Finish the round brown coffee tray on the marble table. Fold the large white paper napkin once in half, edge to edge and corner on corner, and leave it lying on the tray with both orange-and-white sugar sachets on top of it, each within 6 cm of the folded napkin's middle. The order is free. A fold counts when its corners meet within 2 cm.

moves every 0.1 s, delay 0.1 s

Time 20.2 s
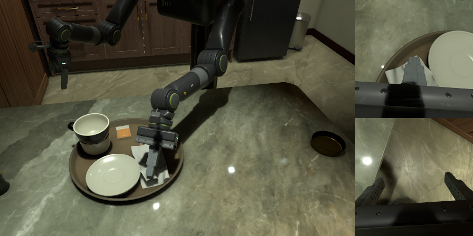C538 R378648495471595508442475578110e423622553 L479657375481568430404500527000e530619476

L497509500
L496506499
L495505499
L495504499
L496502499
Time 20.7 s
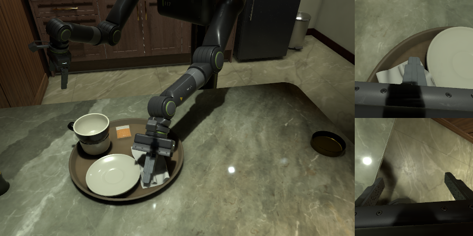C538 R378648495471595508442475578110e423622553 L476662374481568430404500527000e526614475

L498500501
L500499503
L502493504
L502486506
L503480508
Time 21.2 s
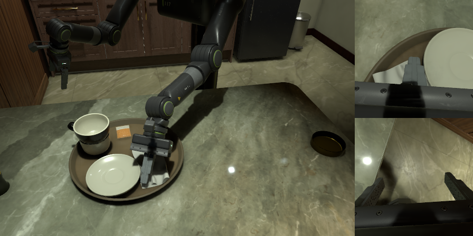C538 R378648495471595508442475577110e423622553 L475660374481568430404500527000e526615475

L504478512
L504479514
L504481515
L503485512
L502489509
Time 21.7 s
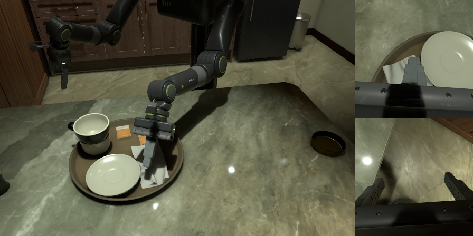C538 R378648495471595508442475578110e423622553 L477650381481568430404500527000e531622478

hold
hold
L500498501
hold
hold
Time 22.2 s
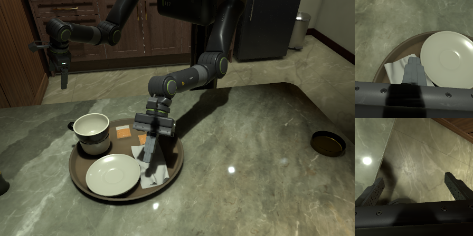C538 R378648495471595508442475578110e423622553 L477648382481568430404500527000e532623479

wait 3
L500499501
hold
L500498501
hold
L498499506501499500510
L495500513503496500500
L489501522505494500528
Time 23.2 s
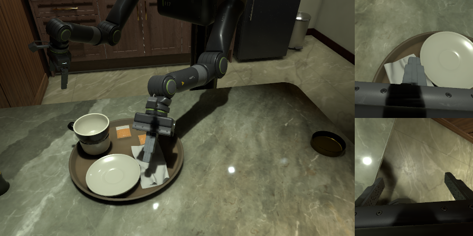C538 R378648495471595508442475577110e423622553 L477649383482569430403500525000e530623479

L484501531508492500500
L481502538510489500540
L479503543511487500536
L478503546512487500530
L477503547512487500500
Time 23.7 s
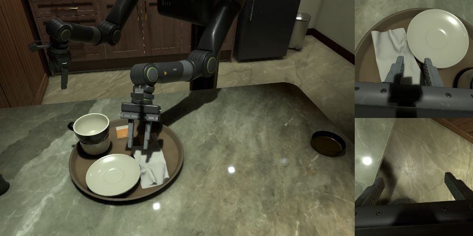C538 R378648495471595508442475578110e423622553 L467650402494581441400497505051e518624487

L477503547512487500500
L477503546512487500500
L480502541511488500500
L483501535509490500500
L488501527507492500500
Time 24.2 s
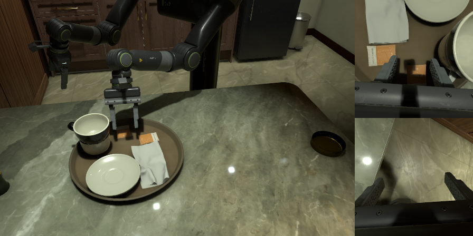C538 R378648495471595508442475578110e423622553 L455652426506591460402499481059e505620495

L492501519505495500500
L496501511503497500500
L499499505
hold
hold
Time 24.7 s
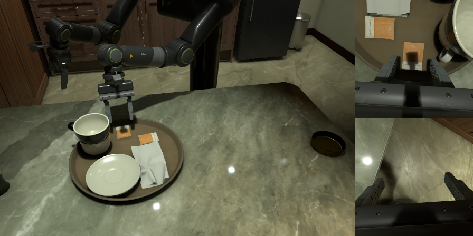C538 R378648495471595508442476578110e423622553 L451653433509594466404500474059e502619496

hold
hold
L501500500
L502500500
hold
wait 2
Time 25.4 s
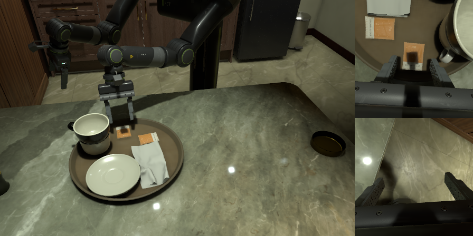C538 R378648495471595508442475578110e423622553 L451653433509594466404500474059e502619496

L501507499501501500500
L502514498
L503516498
L503515498500501501500
L502512499
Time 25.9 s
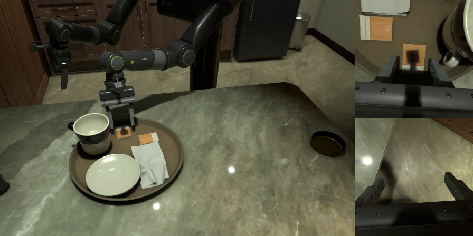C538 R378648495471595508442475578110e423622553 L452660432509594467403500475059e504620496

L502510500
L501508500
L501506499
hold
L502502500
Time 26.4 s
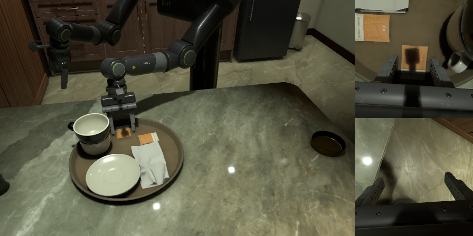C538 R378648495471595508442476578110e423622553 L452663431508594467403500475059e504620496

hold
L502502500499500500473
hold
L502502500500500500500
hold
hold
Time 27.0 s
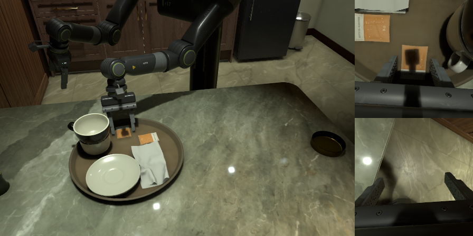C538 R378648495471595508442476578110e423622553 L452663431509594467403500475050e504620496

hold
hold
hold
L501500501
L501492502
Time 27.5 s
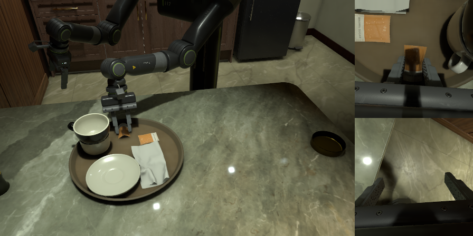C538 R378648495471595508442476578110e423622553 L452663431509594467403500475032e504620496

L500482504
L500478505
L500481504
L501490503
hold
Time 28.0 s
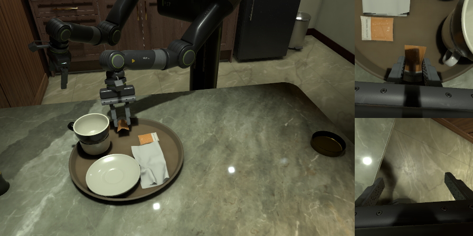C538 R378648495471595508442476578110e423622553 L452655432508594467403500475032e503619496

L501499501
hold
hold
hold
hold
hold
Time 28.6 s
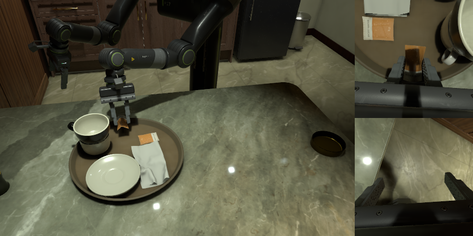C538 R378648495471595508442476578110e423622553 L452655433509594467403500475032e503619496

hold
L506499493499501500500
L513499484498502500500
L519499476498503500500
L524499468497503500500
L528499462497504499500
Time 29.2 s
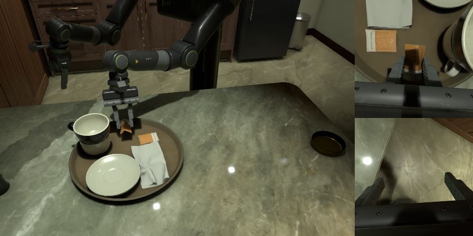C538 R378648495471595508442476578110e423622553 L457655424508593464402500479032e508619490

L530499459496504499500
L530498458496504500500
L530498458496505500500
L530498460496505499500
L528499463496504499500
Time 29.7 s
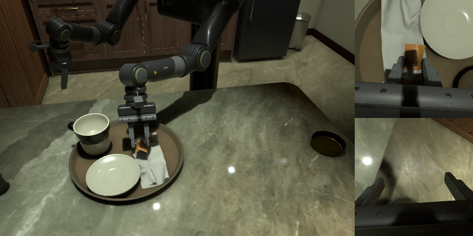C538 R378648495471595508442475578110e423622553 L473655400506590457401500487032e519614478

L522502469497503500500
L516505477497502500500
L509508487
L504511495
L501510499
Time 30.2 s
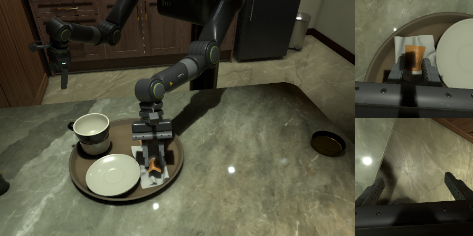C538 R378648495471595508442475578110e423622553 L482659386504588453400500491032e522608473

L501508501500501500522
L501504502
hold
hold
hold
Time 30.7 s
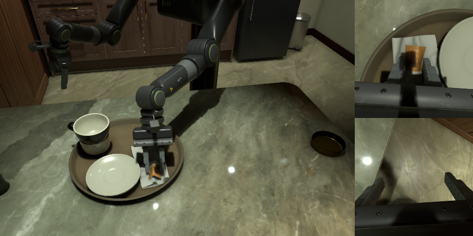C538 R378648495471595508442475578110e423622553 L482662386504588453400500492043e521607473

L501498503
hold
hold
hold
hold
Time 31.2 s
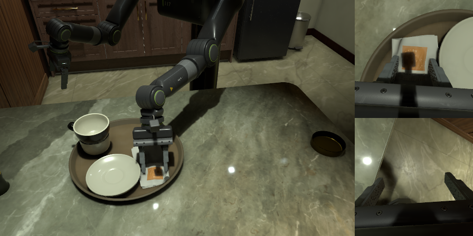C538 R378648495471595508442475578110e423622553 L482662386504588453400500492054e521608473

L501498503
hold
L501498503
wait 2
L500489507
L499479513501499500512
L496480527505496501500
L492485542509493502521
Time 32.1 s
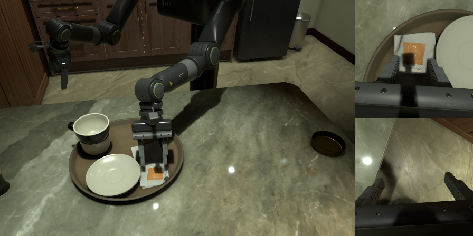C538 R378648495471595508442475578110e423622553 L481656392505590456401500489054e523612475

L489491553512492503500
L488495557514491503500
L489498553513491502500
L490498545511493502500
L493499533509495501500
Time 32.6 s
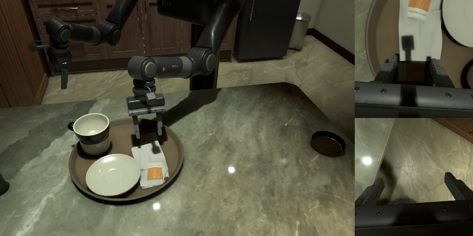C538 R378648495471595508442475578110e423622553 L475653419505597478403499474074e521621483

L496499521506496501500
L499499511
L500499504
hold
hold
hold
